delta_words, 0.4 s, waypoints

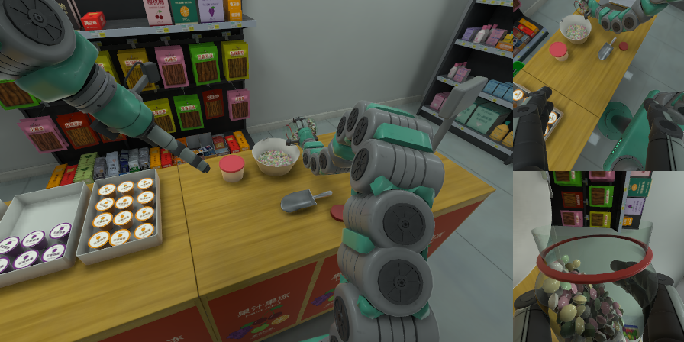R 178 530 888, -16 5 99, -10 -99 4, 44, tips 0 -36 144, 12 24 144, -12 26 145. L -147 254 346, 38 85 36, 74 -5 -67, 126, tips 0 75 145, 12 -74 147, -12 -74 147. Camera 699, 0 66 75, 100 0 0

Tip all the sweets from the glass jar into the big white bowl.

R left 16 near 2 tipaway 2 tipright 16 close 15t500531491i500483496m500477494 L right 0
